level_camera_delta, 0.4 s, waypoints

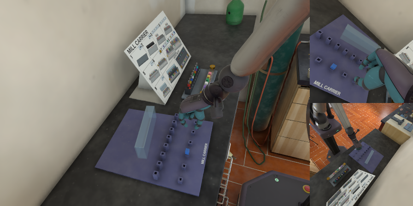R 52 573 487, 0 100 1, -94 0 33, 11, tips 15 29 125, 15 66 125, 7 43 74, -10 40 66, -21 39 60. Base. Camera 673, -9 68 73, 99 13 0

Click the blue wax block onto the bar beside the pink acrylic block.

R478526437500497500501t500500500i499500500m500500500r500500499l499500499 B500500500
